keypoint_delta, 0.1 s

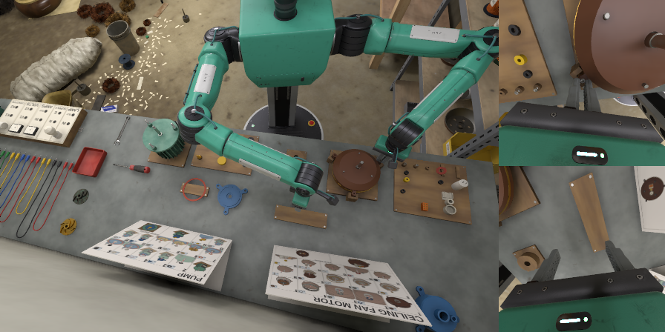R 89 876 230, 0 100 0, -38 0 -93, 80. L 425 958 402, 0 100 0, -85 0 53, 8. Base. Camera 1810, -11 92 38, 99 12 0

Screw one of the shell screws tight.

R500500500 L502500498508500504491500499
